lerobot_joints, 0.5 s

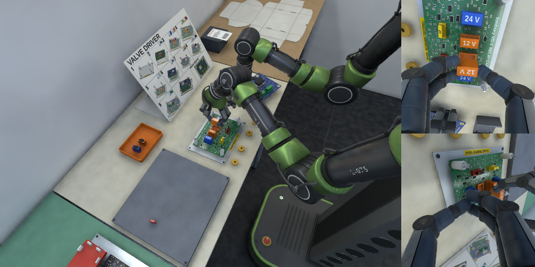R joints -3 7 104 0 -111 -86, 499 -107 71, 0 64 -77, 0 77 64, 0, tips 0 -5 142, 12 5 147, -12 5 147. L joints -31 11 98 -20 -77 -149, 528 -7 63, -3 0 -100, 100 1 -3, 22, tips 0 20 145, 12 -19 146, -12 -20 146. Torso joints 698. Base. Camera 283 507 766, 30 -50 -81, -88 -46 -5
{"right_j1.pos": -3.4, "right_j2.pos": 6.9, "right_j3.pos": 103.8, "right_j4.pos": 0.0, "right_j5.pos": -110.6, "right_j6.pos": -86.3, "right_grip.pos": 0, "right_thumb_x.pos": 0.0, "right_thumb_y.pos": -4.6, "right_thumb_z.pos": 141.8, "right_index_x.pos": 11.5, "right_index_y.pos": 4.8, "right_index_z.pos": 146.8, "right_middle_x.pos": -11.5, "right_middle_y.pos": 4.7, "right_middle_z.pos": 146.6, "left_j1.pos": -31.0, "left_j2.pos": 11.2, "left_j3.pos": 98.5, "left_j4.pos": -19.7, "left_j5.pos": -76.6, "left_j6.pos": -149.5, "left_grip.pos": 18, "left_thumb_x.pos": 0.0, "left_thumb_y.pos": 19.9, "left_thumb_z.pos": 144.5, "left_index_x.pos": 11.5, "left_index_y.pos": -19.5, "left_index_z.pos": 146.1, "left_middle_x.pos": -11.5, "left_middle_y.pos": -19.7, "left_middle_z.pos": 145.8, "t1.pos": 698.2, "forward.pos": 0.0, "left.pos": 0.0, "turn_left.pos": 0.0}

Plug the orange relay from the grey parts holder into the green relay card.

{"right_j1.pos": -3.4, "right_j2.pos": 6.9, "right_j3.pos": 103.8, "right_j4.pos": 0.0, "right_j5.pos": -110.6, "right_j6.pos": -86.3, "right_grip.pos": 0, "right_thumb_x.pos": 0.0, "right_thumb_y.pos": 18.5, "right_thumb_z.pos": 127.7, "right_index_x.pos": 11.5, "right_index_y.pos": -16.3, "right_index_z.pos": 134.8, "right_middle_x.pos": -11.5, "right_middle_y.pos": -15.8, "right_middle_z.pos": 135.0, "left_j1.pos": -31.2, "left_j2.pos": 10.5, "left_j3.pos": 94.7, "left_j4.pos": -19.6, "left_j5.pos": -72.1, "left_j6.pos": -148.1, "left_grip.pos": 6, "left_thumb_x.pos": 0.0, "left_thumb_y.pos": 8.8, "left_thumb_z.pos": 140.8, "left_index_x.pos": 11.5, "left_index_y.pos": -11.1, "left_index_z.pos": 143.9, "left_middle_x.pos": -11.5, "left_middle_y.pos": -9.3, "left_middle_z.pos": 142.2, "t1.pos": 698.3, "forward.pos": -0.1, "left.pos": 0.2, "turn_left.pos": 0.0}
